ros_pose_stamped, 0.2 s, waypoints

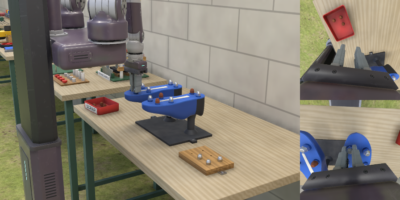R 287 69 190, 0 0 -100, -22 98 0, 16. L 310 362 233, 0 0 -100, 91 -42 0, 30. Base. Camera -439 -1363 641, 46 84 -30, 87 -49 -1
right_pose: {position: {x: 0.2865, y: 0.0692, z: 0.1903}, orientation: {x: -0.109, y: 0.994, z: 0.000, w: 0.000}}
right_gripper: {position: 0.0157}
left_pose: {position: {x: 0.3100, y: 0.3621, z: 0.2333}, orientation: {x: -0.844, y: -0.537, z: -0.001, w: 0.001}}
left_gripper: {position: 0.0297}
base: {forward: 0.0000, left: 0.0000, turn_left: 0.000}

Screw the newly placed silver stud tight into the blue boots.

right_pose: {position: {x: 0.2860, y: 0.0693, z: 0.1905}, orientation: {x: 0.156, y: 0.988, z: -0.001, w: 0.000}}
right_gripper: {position: 0.0000}
left_pose: {position: {x: 0.3098, y: 0.3622, z: 0.2333}, orientation: {x: -0.844, y: -0.537, z: -0.001, w: 0.001}}
base: {forward: 0.0001, left: 0.0001, turn_left: 0.000}
